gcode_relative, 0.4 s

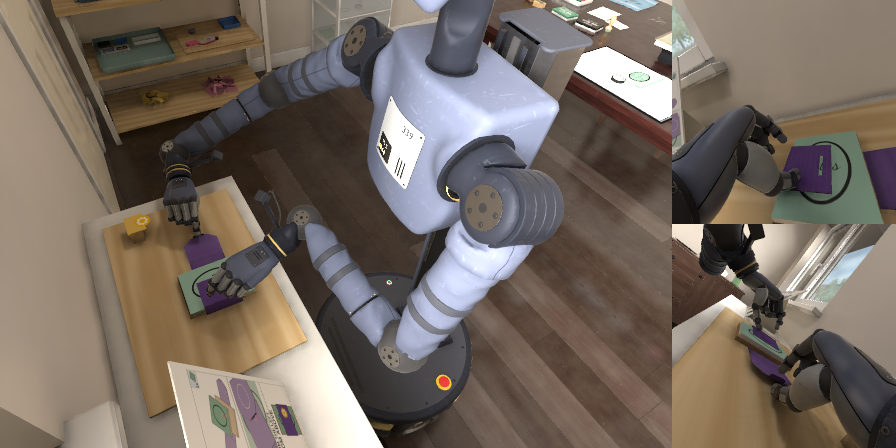R 500 -216 32, 3 67 -75, 3 74 67, 6, tips 15 32 124, 15 62 125, 7 44 74, -9 41 66, -21 39 60. L 473 -19 60, 57 -5 -82, -74 -47 -48, 25, tips 15 -19 124, 15 -74 125, 6 -43 75, -10 -40 67, -21 -39 60. Base. Camera 444 496 821, -26 -60 -76, -93 36 3

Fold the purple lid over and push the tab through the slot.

T1 G91 G1 X-0.5 Y10.5 Z1.0 A0.0 B0.0 C0.0 S8.5
T1 M100 (thumb) 1.0 0.0 -0.5
T2 G91 G1 X0.0 Y0.0 Z0.0 A0.0 B0.0 C0.0 S31.7
